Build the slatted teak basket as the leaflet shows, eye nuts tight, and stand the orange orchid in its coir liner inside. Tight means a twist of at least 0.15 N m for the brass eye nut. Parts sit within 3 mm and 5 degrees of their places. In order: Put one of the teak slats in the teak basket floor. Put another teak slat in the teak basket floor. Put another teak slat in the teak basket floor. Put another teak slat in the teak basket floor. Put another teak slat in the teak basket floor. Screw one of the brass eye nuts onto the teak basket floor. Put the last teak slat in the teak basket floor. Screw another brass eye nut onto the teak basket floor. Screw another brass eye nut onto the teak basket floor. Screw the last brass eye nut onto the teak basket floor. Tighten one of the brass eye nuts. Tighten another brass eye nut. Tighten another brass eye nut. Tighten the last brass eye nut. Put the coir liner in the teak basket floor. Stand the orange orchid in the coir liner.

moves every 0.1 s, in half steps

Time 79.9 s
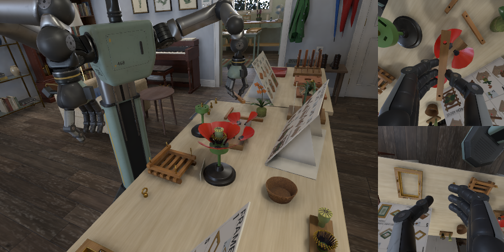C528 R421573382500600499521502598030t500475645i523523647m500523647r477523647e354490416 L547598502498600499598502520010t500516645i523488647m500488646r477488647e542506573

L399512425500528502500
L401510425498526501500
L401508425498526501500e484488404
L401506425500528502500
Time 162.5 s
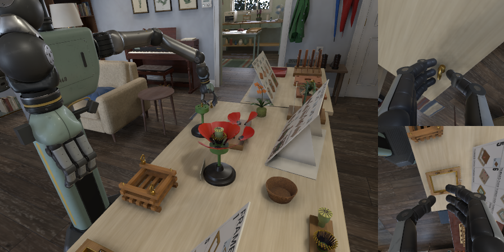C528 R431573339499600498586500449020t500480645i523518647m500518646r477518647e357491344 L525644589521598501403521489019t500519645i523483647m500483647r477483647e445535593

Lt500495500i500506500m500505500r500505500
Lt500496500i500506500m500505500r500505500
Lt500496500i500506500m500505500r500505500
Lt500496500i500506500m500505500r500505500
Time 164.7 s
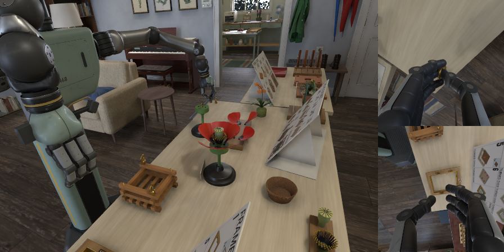C528 R431572339499600498586500449020t500480645i523518647m500518646r477518647e357491344 L524629583521598501403521491000t500506644i523501645m500494648r477501645e441533596

L476416410502512500500t500494498m500507497
L468428402502516500500t500493497i500502499r500502499
L460434398500518500500i500502499m500508497r500502499
L450440400500518502500t500492496i500503499r500502499
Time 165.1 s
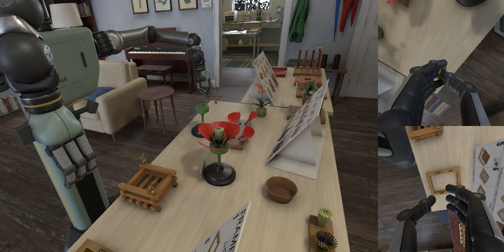C528 R431573339499600498586500449020t500480645i523518647m500518646r477518647e357491344 L517614562522598499402522503000t500504643i523503645m500494648r477502644e438532598

L440444399500518502500t500492496m500509496r500502499
L433452402498518501500t500491496i500502499m500510496r500502499
L429458401498518501500t500491495i500502499r500502499
L425466400500520502500t500490495i500502499m500511495r500502499
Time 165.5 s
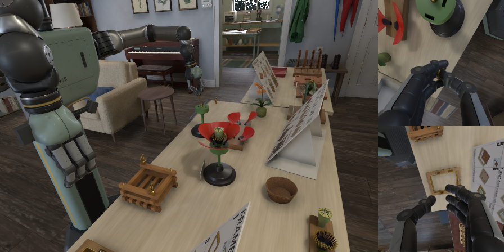C528 R431572339499600498586500449020t500480645i523518647m500518646r477518647e357491344 L502605541521598496404522516000t500503643i523505644m500494648r477504644e439530597

L425474398500520502500i500502499r500502499
L428482397500520502500m500512495e538474470
L433488394500520502500e549466458
L440496389498518501500e559460440
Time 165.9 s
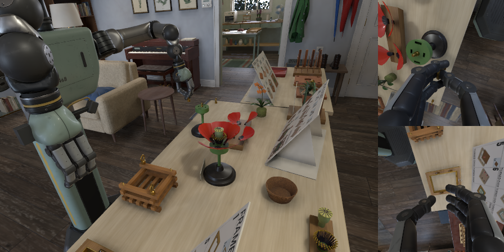C528 R431573339499600498586500449020t500480645i523518647m500518646r477518647e357490344 L489601522520598494407521529000t500502643i523507643m500494648r477505643e446525591

L443502386498518501500e565452427
L445502386500518500500
L447500387500518500500
L447500385498518501500e561458391
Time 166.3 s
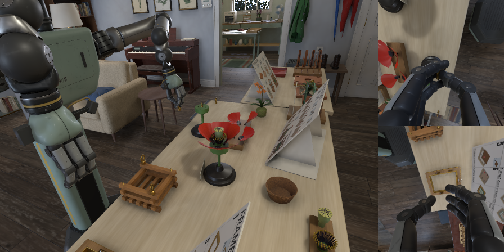C528 R431573339499600498586500449020t500480645i523518647m500518646r477518647e357491344 L476602493519598491412521543000t500502643i523507643m500494648r477506643e461516573

L447500385498518501500e551450379
L448498389500518500500e544460375
L448496389500520500500e536474375
L451496396498518500500e529500388
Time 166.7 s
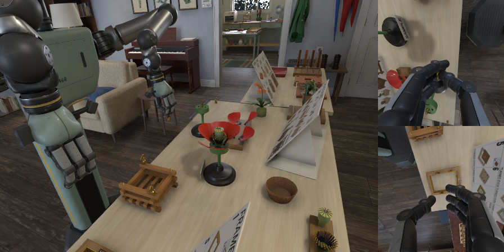C528 R431573339500600498586500449020t500480645i523518647m500518646r477518647e357490344 L466602469518598489419521555000t500502643i523507643m500494648r477506643e470507546

L454496407498516501500e530554406
L454498407498516501500e531598405
L452498400498516500500e518574389
L448500391500518500500
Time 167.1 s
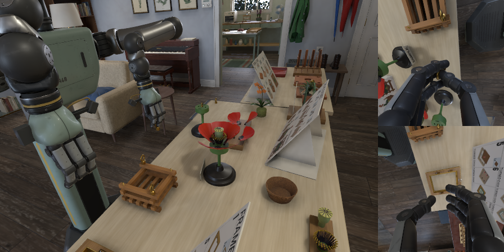C528 R431573339499600498586500449020t500480645i523518647m500518646r477518647e357490344 L456602447516598486426521564000t500502643i523507643m500494648r477506643e476520523

L444500390500518500500e482480377
L440502387498518500500e467446381
L444502390499518498500e459458386
L447508395498520500500e459496394
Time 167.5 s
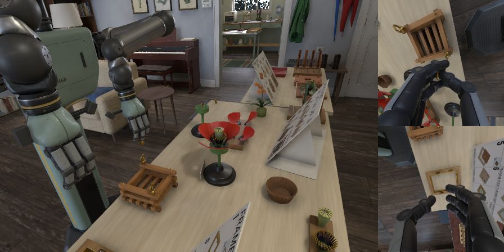C528 R430573338500600499586500449020t500480645i523518647m500518646r477518647e357491344 L443603422514598485436520574000t500502643i523507643m500494648r477506643e470513496

L447514393498520500500e458514400
L451524396498518500500e453520405
L449534402498516500500e447524409
L459544420498514500500e454530427
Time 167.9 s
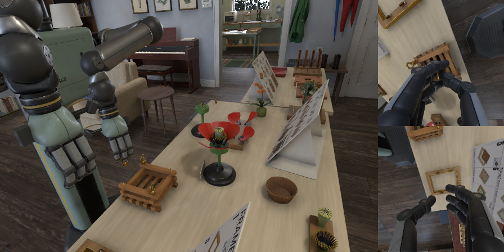C528 R431573339500600499586500449020t500480645i523518647m500518646r477518647e357490344 L432609400512598483446520582000t500502643i523507643m500494648r477506643e459517475

L471556448498510500500e468538451
L487554476498506500500e484536474
L497538495
L501522502
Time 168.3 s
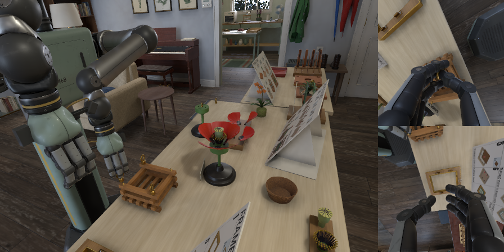C528 R431573339500600499586500449020t500480645i523518647m500518646r477518647e357490344 L430619394511598483449521583000t500502643i523507643m500494648r477506643e454524467

hold
hold
hold
hold
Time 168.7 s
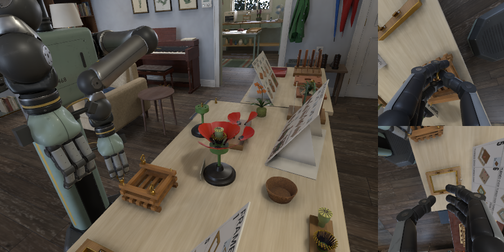C528 R431573339500600499586500449020t500480645i523518647m500518646r477518647e357490344 L430620394511598482449521583000t500502643i523507643m500494648r477506643e454525467

hold
L501498504
hold
hold
L499498504
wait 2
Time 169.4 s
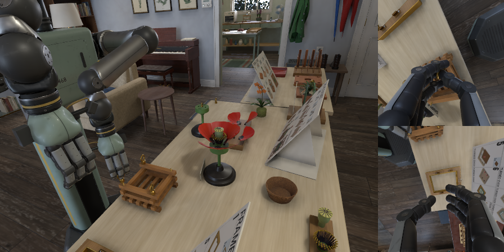C528 R431573339500600499586500449020t500480645i523518647m500518646r477518647e357490344 L430620395511598482449521583000t500502643i523507643m500494648r477506643e454524468

L498504508500504502500
L497508512500506502500
L498508510
hold
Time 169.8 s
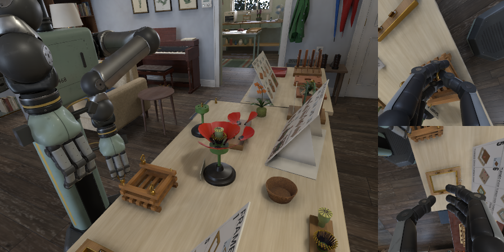C528 R431573339500600499586500449020t500480645i523518647m500518646r477518647e357490344 L430622396510598482451520585000t500502643i523507643m500494648r477506643e456525469

L499502504
L500504502
L500506502
L499506504t500491495
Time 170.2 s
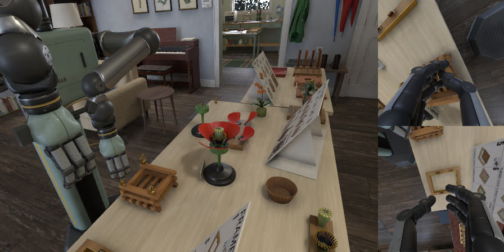C528 R431573339500600499586500449020t500480645i523518647m500518646r477518647e357490344 L430622396510598482451521585000t500502643i523507643m500493648r477506643e456526469

hold
L499500504
hold
hold
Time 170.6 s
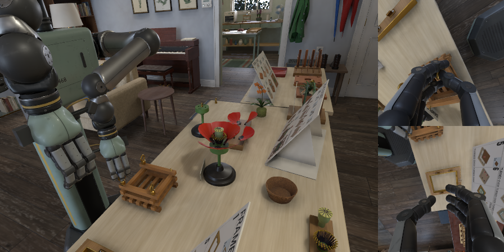C528 R431573339500600499586500449020t500480645i523518647m500518646r477518647e357490344 L430623396510598482451521585000t500502643i523507643m500493648r477506643e456527469

hold
L499502504
L500506502500502500500m500512495
L500504502502508500500t500492496r500500501
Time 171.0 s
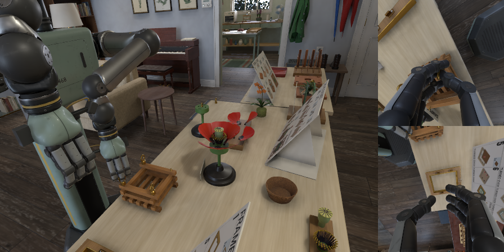C528 R431573339500600499586500449020t500480645i523518647m500518646r477518647e357490344 L430624396510598482452520585000t500502643i523507643m500494648r477506643e456527469

L500500502507520504500
L502500500513544505500
L504500501518568504500e483480484
L504500501520592503500
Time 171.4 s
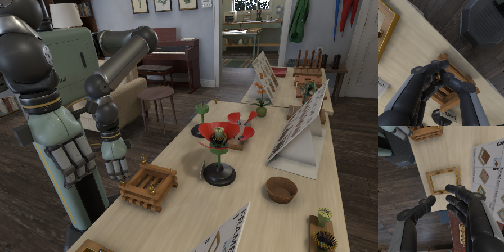C528 R431573339500600499586500449020t500480645i523518647m500518646r477518647e357490344 L430624396502599490488510599000t500503643i523507643m500494648r477505644e454525467

L504500501518606500500m500511496
L502500500515612497500e457464465
L502500500511616496500
L502502500505616497500e472484479
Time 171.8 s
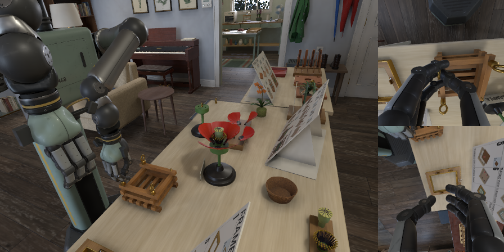C528 R431573339500600499586500449020t500480645i523518647m500518646r477518647e357490344 L431624396499600499556501583000t500503644i523507643m500492649r477505644e446517461

L500502500502616499500e488504489
L500502500500614498500m500513495e496512493
L498504500500616500500e494508492
L498502500500616500500e492504492
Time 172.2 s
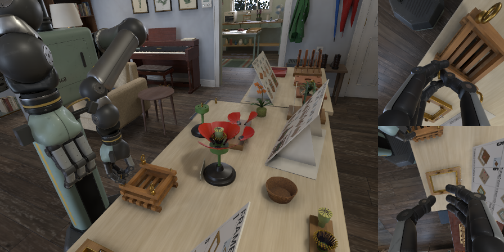C528 R431573339500600499586500449020t500480645i523518647m500518646r477518647e357490344 L431624395499600500600501502000t500504644i523507643m500492649r477506644e446517460

L498502500500616498500e494510492
L498502501500614498500e497512495
L496504501500614500500e497510495
L496504501500614500500e495506495
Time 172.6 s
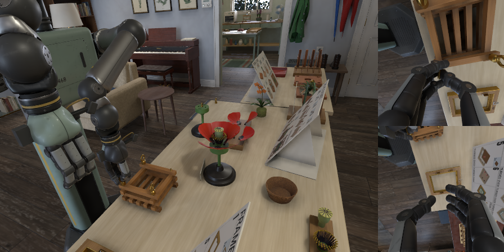C528 R431573339500600499586500449020t500480645i523518647m500518646r477518647e357490344 L431624394499600500568501427000t500504644i523507643m500492649r477506644e445518460

L495504503500614500500e495506495
L495502503498616500500e495504495
L497502503498614500500e499504498
L497504505498616500500e499504498
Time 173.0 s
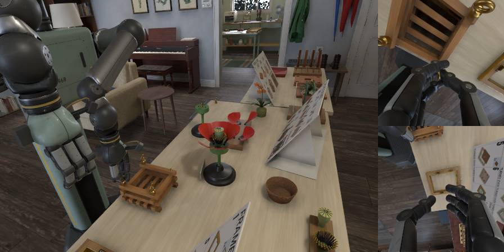C528 R431573339500600499586500449020t500480645i523518647m500518646r477518647e357490344 L430624394499600500491500400000t500504644i523507643m500492649r477506644e445518459

L497504505498616500500e499506498
L497504505500616500500e499506498
L497504505500616500500e500510498
L499504506498616500500e502504500
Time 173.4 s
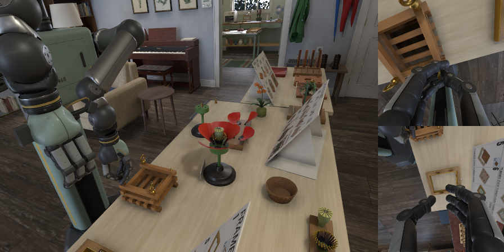C528 R431573339500600499586500449020t500480645i523518647m500518646r477518647e357490344 L430624394500600500419500441000t500504644i523507643m500492649r477506644e445518459

L499504506498614500500e500500500
L501504506500614500500
L501504506500610500500
L501504506500594502500
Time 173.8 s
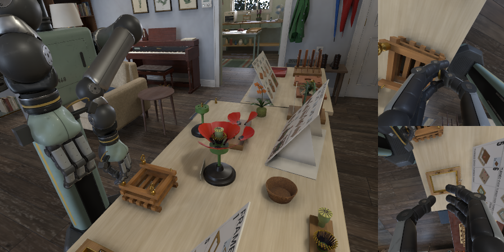C528 R431573339500600499586500449020t500480645i523518647m500518646r477518647e357490344 L429624395500600500402500519000t500504644i523507643m500492649r477506644e443514459

L501502504500574502500
L501502504500542500500
L501504502500518500500
hold
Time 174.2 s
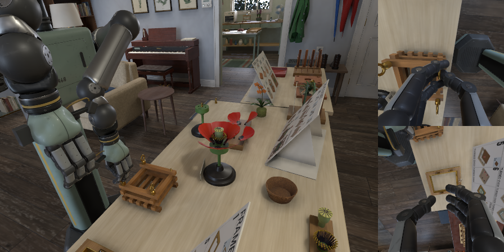C528 R431573339500600499586500449020t500480645i523518647m500518646r477518647e357490344 L430624395500600500410500544000t500504644i523507643m500492649r477506644e441511458

hold
L500502502500482500500t500493497i500496502m500511496r500497501
L498502501500468502500t500499500i500493503m500506498r500494502
L500502502500476502500t500504501i500490503m500502498r500491502
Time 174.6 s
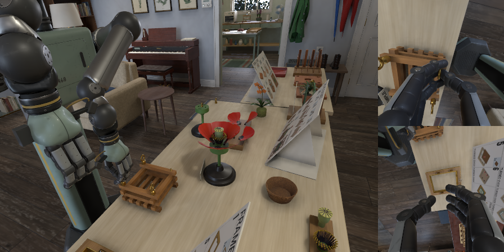C528 R431573339500600499586500449020t500480645i523518647m500518646r477518647e357490344 L430624395500600500405500531000t500505644i523503645m500492649r477502645e442512459

Lt500507501i500488502m500499498r500489502
L498502501500498500500t500510500i500487501m500495498r500488501
Lt500512501i500487501m500492499r500487501
Lt500512500i500488500m500488499r500488500
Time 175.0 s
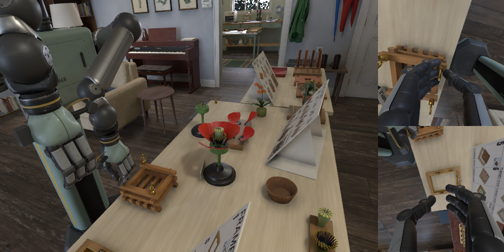C528 R431573339500600499586500449020t500480645i523518647m500518646r477518647e357490344 L429624395500600500404500529010t500515645i523489646m500487647r477489646e442513459

L499498504t500508500m500491500
Lt500503500i500495500m500496500r500495500
hold
L500496502
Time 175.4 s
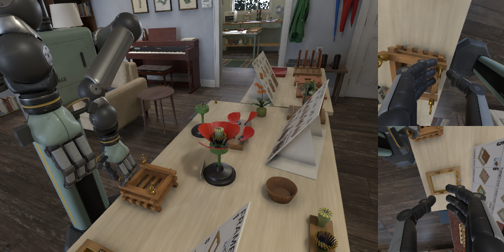C528 R431573339500600499586500449020t500480645i523518647m500518646r477518647e357490344 L430624395500600500404500529021t500520645i523483646m500481646r477483646e442513459

L498482501
L499466506500498500500
L506446520500486500500
L515434541499468498500t500502500i500498500m500499500r500498500
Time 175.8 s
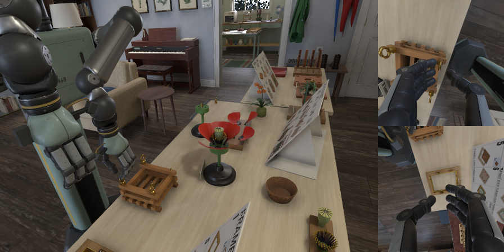C528 R431573338500600499586500449020t500480645i523518647m500518646r477518647e357490344 L430616397500600500402500522020t500519645i523482646m500482646r477483646e444508461

L530444573499442498500t500503500i500496500m500497500r500496500
L540468602500422498500i500497500
L545488615502412499500m500498500
L546496618502406499500
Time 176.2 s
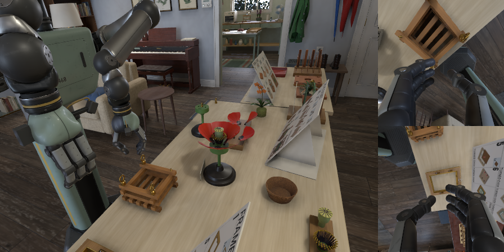C528 R431573339500600499586500449020t500480645i523518647m500518646r477518647e357490344 L439610419502600500407502464025t500522645i523479646m500479646r477479646e458504479

L545500615503406497500
L545500615505406497500
L544502617504406499500
L546502620504406499500
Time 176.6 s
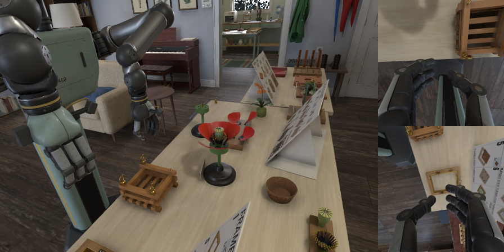C528 R431573339500600499586500449020t500480645i523518647m500518646r477518647e357490344 L449610443502600503452504412026t500522645i523479646m500479646r477479646e469507501

L546502618504406499500e526510607
L547502616504406499500e517504611
L547500616504408499500e503488610
L546500618504406501500e496492614
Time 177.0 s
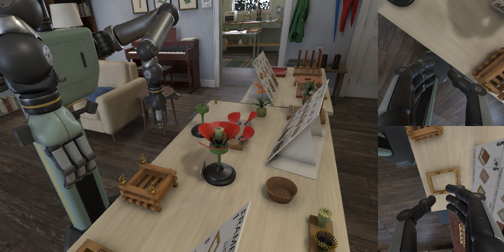C528 R431573339500600499586500449020t500480645i523518647m500518646r477518647e357491344 L460610468499600506520506402026t500522645i523479646m500479646r477479646e473507526

L544500617504406501500
L546502618504406501500
L548502618503406503500
L546500620503408503500
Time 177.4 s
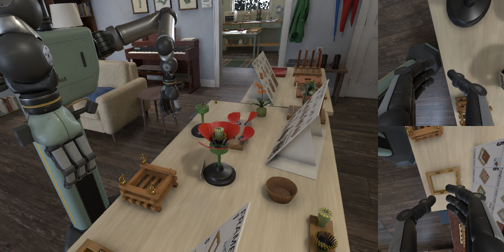C528 R431573339500600499586500449020t500480645i523518647m500518646r477518647e357490344 L470611493492600504578509439026t500522645i523479646m500479646r477479646e469511554

L544502617503408503500e453522610
L547502616503408503500
L548502616503408503500
L549506612501410502500
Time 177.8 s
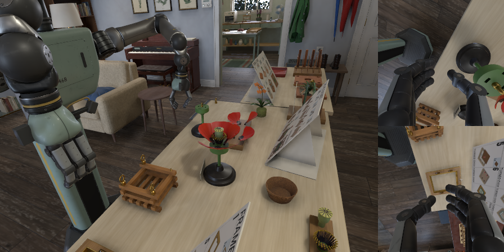C528 R431573339500600499586500449020t500480645i523518647m500518646r477518647e357491344 L480612518488599498599512503026t500522645i523479646m500479646r477479646e457518578

L556510610501410502500
L561512609501408502500
L563512605500408502500
L563512605500408502500
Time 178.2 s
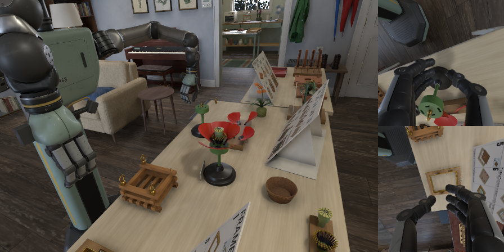C528 R431573339500600499586500449020t500480645i523518647m500518646r477518647e357491344 L494615542489599489573516566026t500522645i523479646m500479646r477479646e446526591

L562510603500410500500
L562510603500410500500
L562512603500410500500
L564512604498408500500
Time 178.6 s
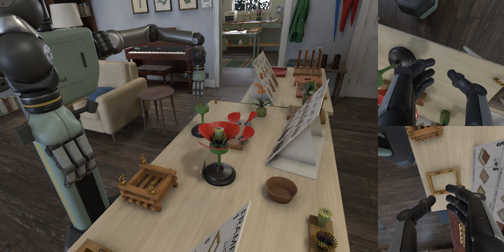C528 R431572339500600498586500449020t500480645i523518647m500518646r477518647e357491344 L508617564497598482514518597026t500522645i523479646m500479646r477479646e441530595

L564512604499408498500e503500497
L564510604499408498500e511496490
L562510601499410498500
L562512601500408498500
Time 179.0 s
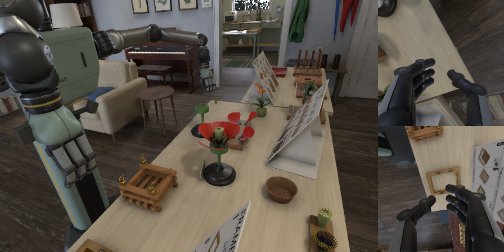C528 R431573339499600498586500449020t500480645i523518647m500518646r477518647e357491344 L520620585508598481456520588026t500522645i523479646m500479646r477479646e443530594

L561518597501412496500
L559524590501418496500
L545534570501436496500
L534542549501454496500
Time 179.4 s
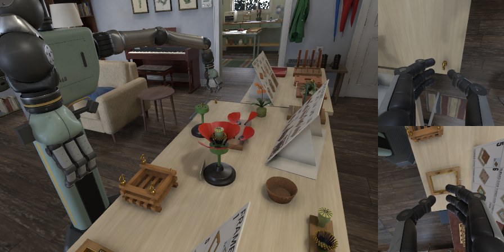C528 R431573339500600498586500449020t500480645i523518647m500518646r477518647e357490344 L533627606518598489413521544026t500522645i523479646m500479646r477479646e452534586

L517538523501474496500
L505526505
L498512500
L499502498500500500500
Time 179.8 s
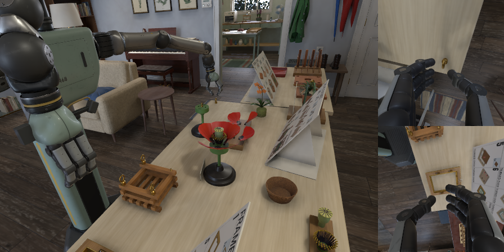C528 R431572339500600498586500449020t500480645i523518647m500518646r477518647e357490344 L535633608520598491410522537026t500522645i523479646m500479646r477479646e455538583

L499498496
hold
hold
hold
hold
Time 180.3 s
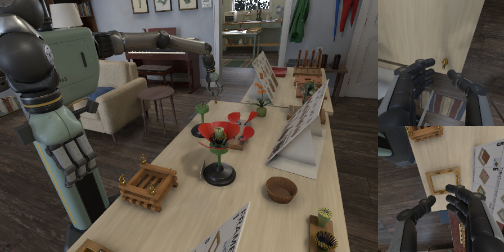C528 R431572339499600498586500449020t500480645i523518647m500518646r477518647e357490344 L535633608519598491409521537026t500522645i523479646m500479646r477479646e456538582

hold
L497496497
L495496495
hold
hold
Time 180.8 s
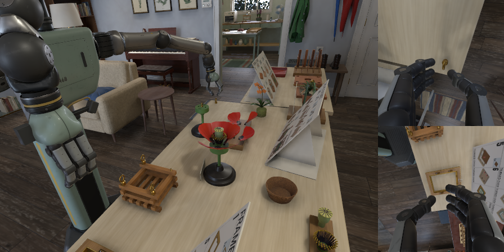C528 R431573339499600498586500449020t500480645i523518647m500518646r477518647e357490344 L535633607519598491409521537026t500522645i523479646m500479646r477479646e455538583

hold
L497502497
L497512497
L496524499500500498500
